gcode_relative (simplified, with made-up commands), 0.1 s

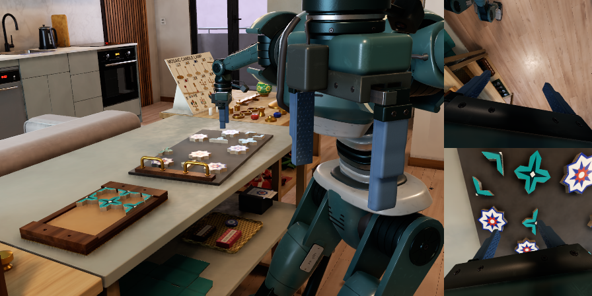R -8 -750 77, 0 1 -100, 50 87 1, 78. L 357 472 339, 0 0 -100, 0 100 0, 110. Base. Camera 589 792 479, -34 -89 -29, -93 36 -3

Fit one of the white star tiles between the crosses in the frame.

T1 G91 G1 X-12.5 Y-13.5 Z-3.8
